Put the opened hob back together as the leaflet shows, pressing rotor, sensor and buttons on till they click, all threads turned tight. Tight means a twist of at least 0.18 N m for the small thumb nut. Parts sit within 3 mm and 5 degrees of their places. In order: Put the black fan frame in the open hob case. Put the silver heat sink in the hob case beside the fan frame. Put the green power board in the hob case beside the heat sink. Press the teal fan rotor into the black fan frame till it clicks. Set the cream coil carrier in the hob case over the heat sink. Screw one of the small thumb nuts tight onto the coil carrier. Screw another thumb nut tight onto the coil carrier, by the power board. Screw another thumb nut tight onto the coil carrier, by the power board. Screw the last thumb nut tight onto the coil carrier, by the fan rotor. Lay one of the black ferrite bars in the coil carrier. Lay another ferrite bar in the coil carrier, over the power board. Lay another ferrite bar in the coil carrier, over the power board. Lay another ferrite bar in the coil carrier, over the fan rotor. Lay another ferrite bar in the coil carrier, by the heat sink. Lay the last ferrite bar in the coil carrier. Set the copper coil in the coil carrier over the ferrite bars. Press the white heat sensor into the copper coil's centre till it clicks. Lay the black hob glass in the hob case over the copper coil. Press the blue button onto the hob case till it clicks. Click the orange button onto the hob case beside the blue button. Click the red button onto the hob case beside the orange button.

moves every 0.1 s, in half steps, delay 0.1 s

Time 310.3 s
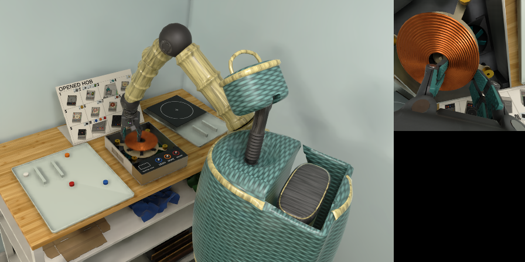C535 R444784637500598521400500501060e490631572

R503516500499500502500
R501512498
R501504498
hold
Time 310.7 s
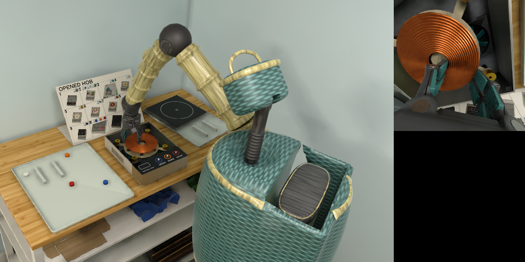C535 R444788638499598521400498501060e490633574

hold
R500498500
hold
R500498500
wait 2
R500500500500500500510
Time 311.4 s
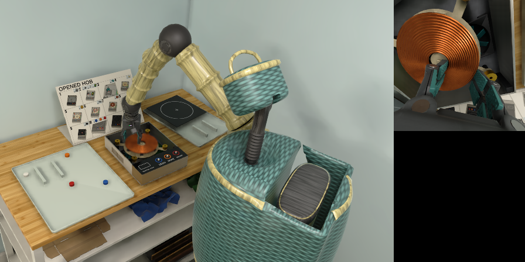C535 R444788638498598521400498501060e490633575

R500500500500500500507
hold
hold
hold
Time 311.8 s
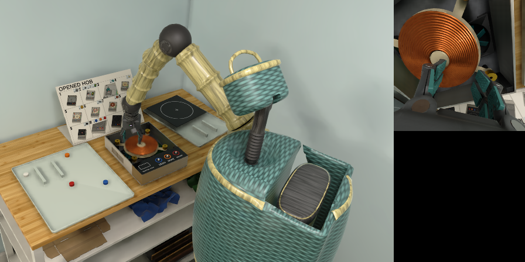C535 R444788638498598521400498501067e490633575

hold
R500480497
R494460495
R472454484500506500500
R448464469497510500470
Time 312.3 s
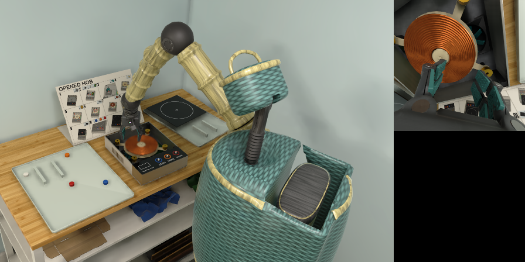C535 R443784637498598521400498501067e492631573

R417484456496514499500e463516453
R402504446494518500500e446536449
R396514441494520500500
R394514442494520500500
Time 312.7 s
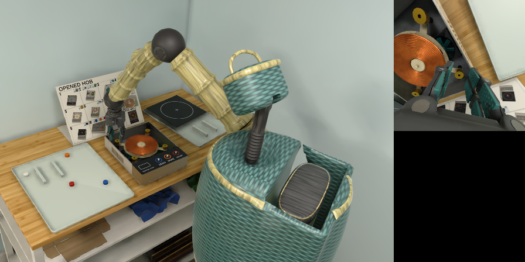C535 R427780628500598518401498512037e485634563

R396512443494518500500
R397512442493518502500e465544494
R396514441495520503500e474544515
R396514443495520503500e473548519
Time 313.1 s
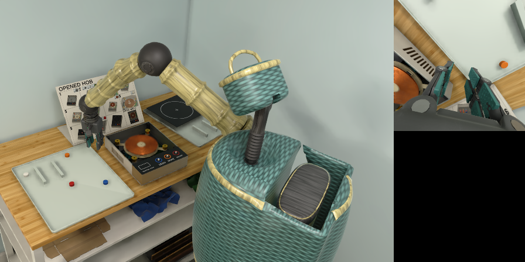C535 R404783615503599513404500527037e474644557

R396512443495518503500e470554514
R396512443495518503500e470560517
R397514442495520503500e467568508
R396512443493520505500e467574508
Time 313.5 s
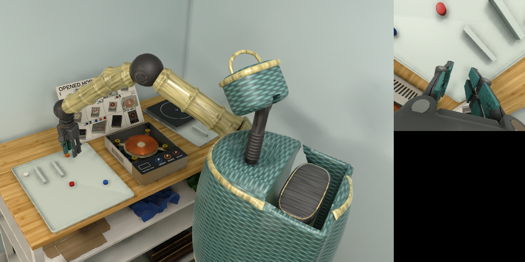C535 R378786601504600508409500542037e467657560

R394512442493520505500e465582502
R394514442495518503500e464594499
R393514441496518505500e464606499
R399514446495518506500
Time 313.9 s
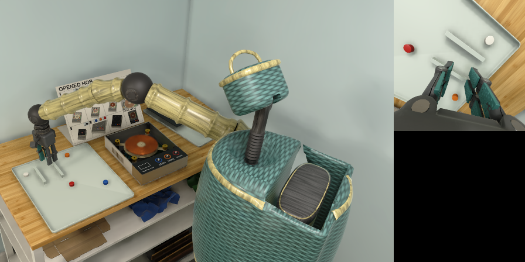C535 R355788588503600503417501555037e459676560

R412516455496516505500
R432518463497512503500
R458522475499508504500
R481524489
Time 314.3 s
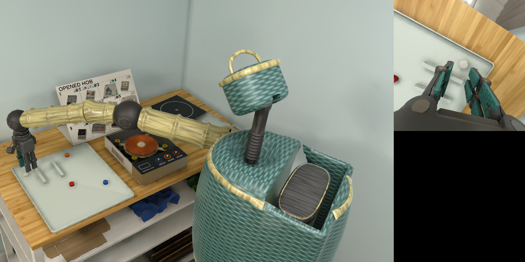C535 R339791579502600501423501564037e452704557

R494514498
R500506500499500502500
hold
hold
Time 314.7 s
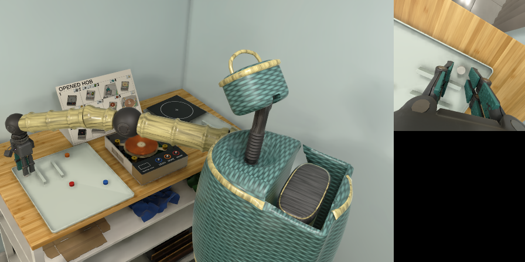C535 R336795577500600500424500565037e452711556

hold
R494514500
R490530499
R493538499
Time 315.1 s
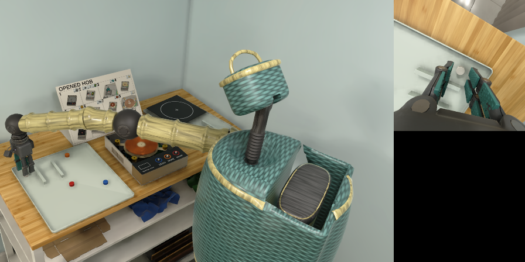C535 R336795577500600500424500565037e452713556

R497530500
R500516500
hold
hold
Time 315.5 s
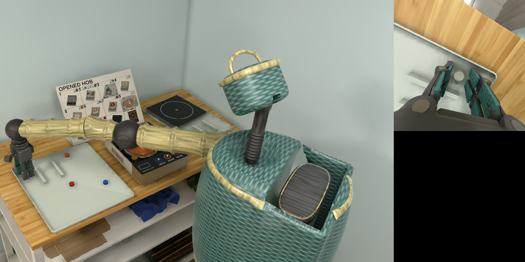C535 R335802577500600500424500565037e452725556

R501500498500500500463
hold
R500498500
hold
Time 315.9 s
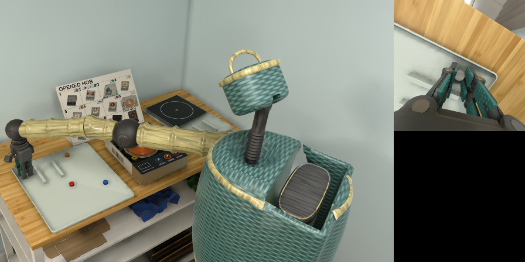C535 R335802577500600500424500565019e452724556

hold
hold
hold
R506480502
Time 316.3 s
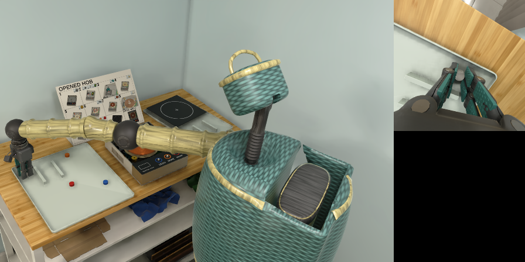C535 R335802577500600500424500565018e452725556

R513464506
R530460515
R546474520
R552480525
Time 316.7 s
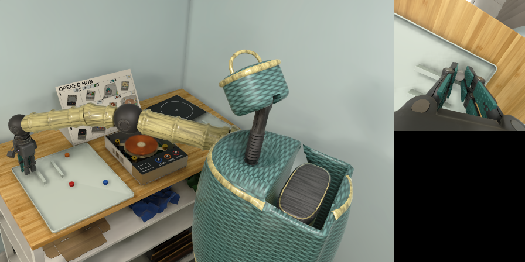C535 R339796580500600500424499565018e452707557

R562482529
R583480538
R603478545
R614478551
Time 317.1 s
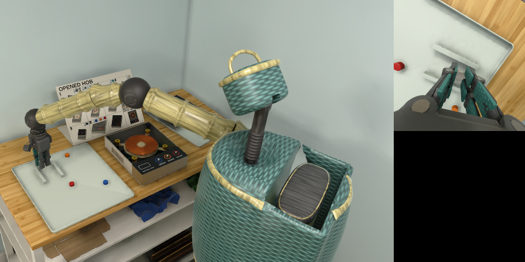C535 R352793586499600500424499565018e458682562

R614478551
R614480551
R612480553
R612480553e555428528
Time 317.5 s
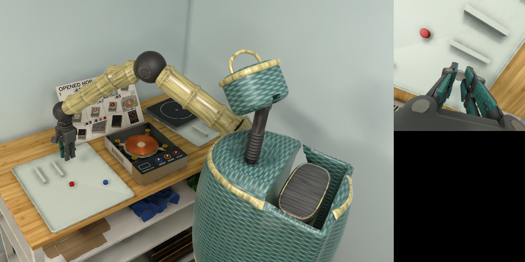C535 R380788599499600500424499565018e470658570

R614480554e556432529
R614480552e560438535
R612480553
R612480553
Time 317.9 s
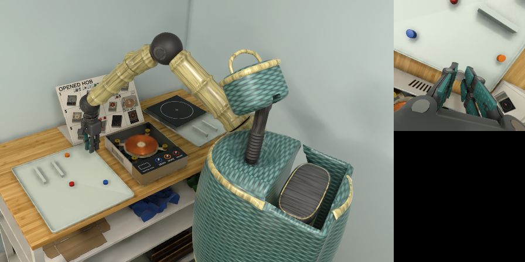C535 R405783610499600500424499565018e483643577

R614480554
R614480554501500498500
R614480554
R612480553
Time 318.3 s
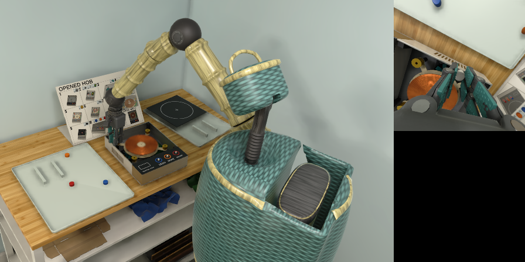C535 R430779622499600501424499565018e498631586

R608486552
R595500546
R572516535
R539530519
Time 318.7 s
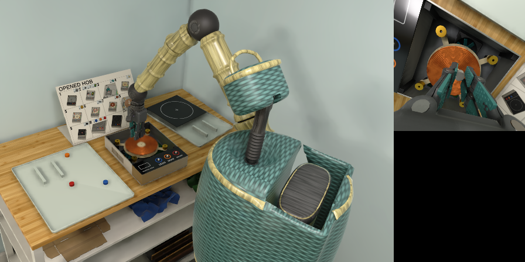C535 R452777632499600500424499565018e514624595

R513534506e484518507
R502528501
R500516500
R501508498
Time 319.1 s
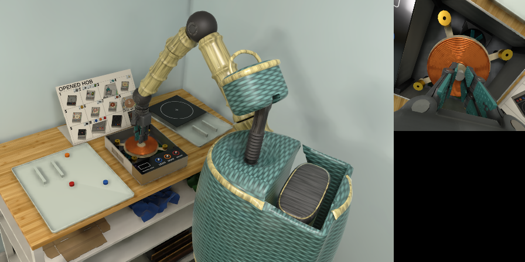C535 R456784634500600501424499565018e513627597

hold
hold
hold
R500498500
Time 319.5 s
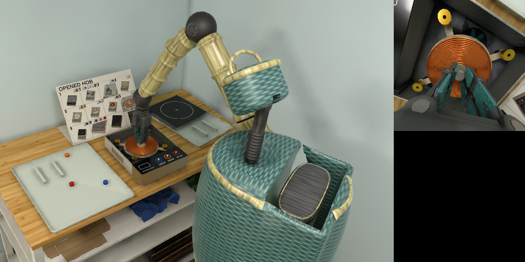C535 R456785634500600501424499565018e513628598

hold
hold
hold
R500510500
R500520503
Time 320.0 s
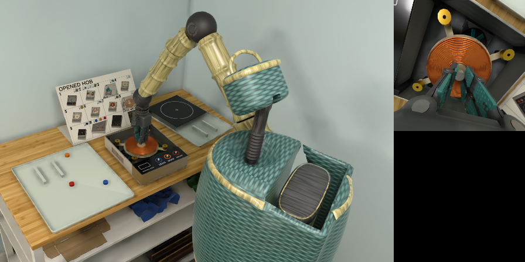C535 R456784634500600501424499565018e513627598

R500520503
R502516501
hold
hold
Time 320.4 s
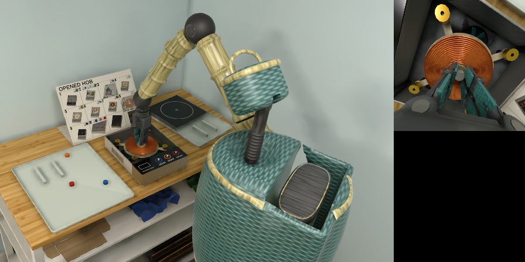C535 R456787635500600500424499565018e512629599

hold
R501500498
R501490498
R500488500
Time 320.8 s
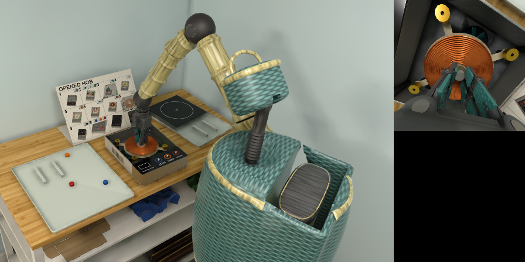C535 R456787635499600501424499565018e512629599

R501492498
hold
hold
hold
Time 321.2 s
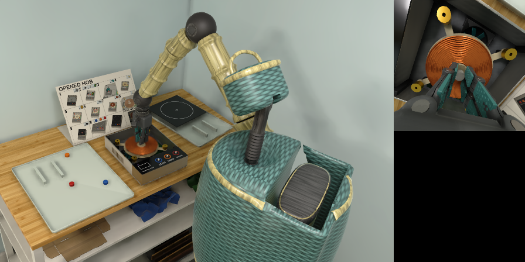C535 R456786635500600501424499565018e512628599

hold
hold
hold
R498506499
R498512499
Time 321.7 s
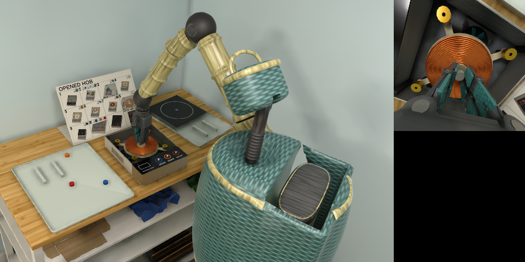C535 R456786635500600501424499565018e512628599

R500514497
R500514497
hold
hold
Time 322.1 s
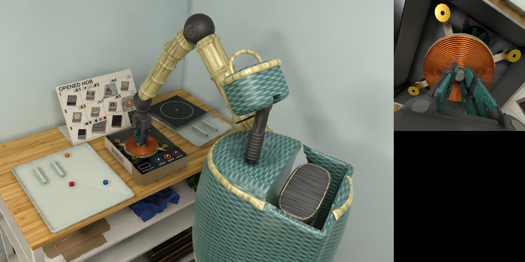C535 R456789634500600501424499565018e511630599

R500502500
hold
hold
R500510500
R500518500
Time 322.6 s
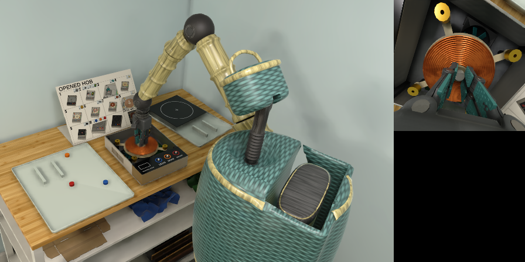C535 R456789634499600501424499565018e511630599

R500528500
R500534500
R500536500
hold
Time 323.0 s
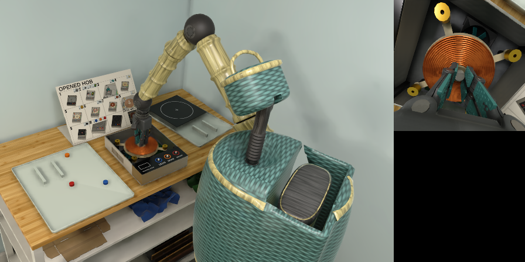C535 R456789634499600501424498565018e511631600

hold
hold
R500524500
R500514500
R500504500
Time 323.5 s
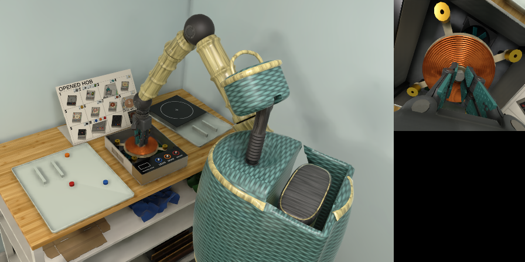C535 R456789634499600501424499565018e511631600

R500496500
R500494500
hold
hold
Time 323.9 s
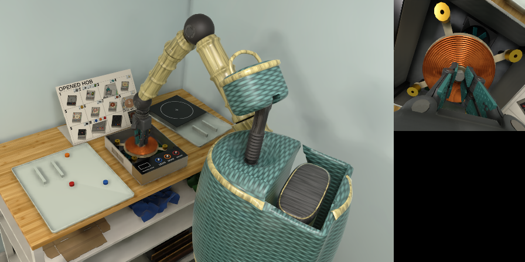C535 R456789634499600501424499565018e511630600

R500494500498500499514
hold
hold
hold
hold
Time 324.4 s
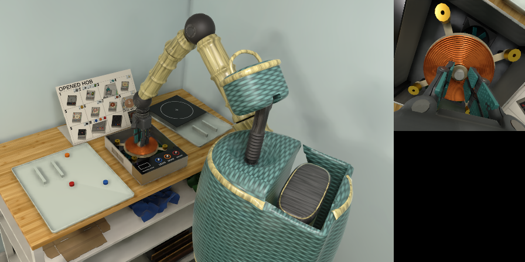C535 R456788634500600500424500565032e512630600

hold
hold
R500478500
R503458505503500503500
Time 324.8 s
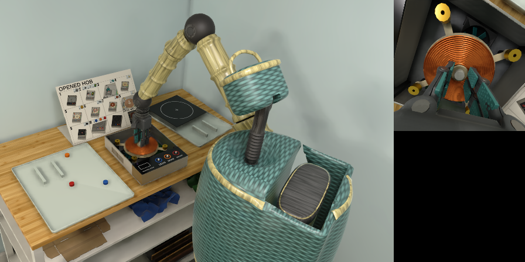C535 R456788634500600500424500565032e512630600

R523452525509500511500
R547458547517502520538
R567476572524502528500
R580496588530502533500
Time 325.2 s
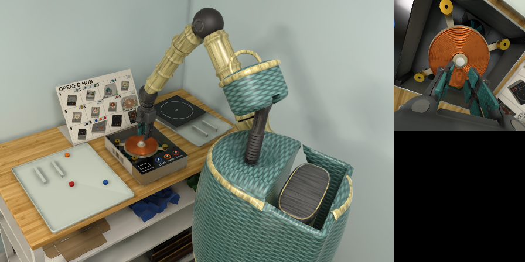C535 R459780638494600505424493565032e521622598

R586504594531502534500
R586504594533502536500
R587502595534502537500e579514561
R587504595533502536500e591526575
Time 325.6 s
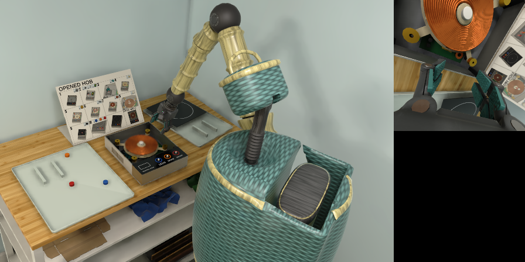C535 R479779660467590529433457560070e536620606

R587504595533502536500e602540581
R586504594533502536500e613552583
R587502592534502534500e623564583
R589502593536502535500e633576581
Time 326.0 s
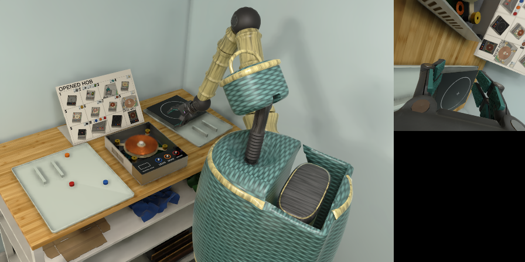C535 R498779681446569548449427546070e560628623

R586504594534502537500e632588573
R584510589533502536500e626598565
R570526572526502528500e600600556
R550542550520502520500e569596548
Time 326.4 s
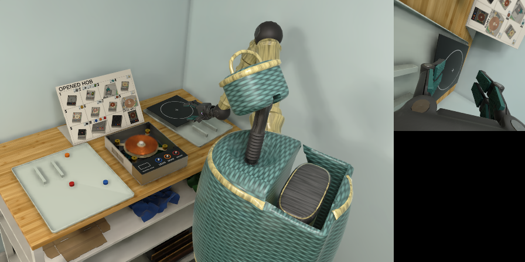C535 R514780699433542561469409529070e588646639

R523544525e537572534
R506532505505502504500
R500514497
hold
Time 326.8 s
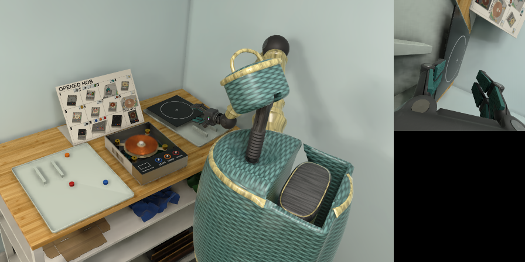C535 R523789709429527566481404519070e598661646

hold
hold
hold
R497498495
